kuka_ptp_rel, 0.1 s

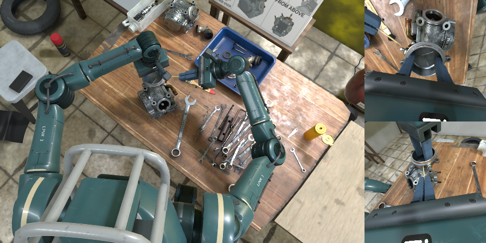R joints 61 32 -51 71 115 -76 111, 550 -76 176, -7 88 -48, 100 8 1, 1. L joints 92 10 -90 66 91 -92 88, 545 32 162, 0 1 -100, -54 84 1, 47. Torso joints 254. Base. Camera 76 -118 1098, 31 2 -95, 12 -99 2

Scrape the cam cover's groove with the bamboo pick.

R: PTP_REL {A1 -0.19, A2 -0.33, A3 -0.19, A4 0.18, A5 -0.27, A6 0.48, A7 0.15}
R: GRIP(0.1)
L: GRIP(49.5)
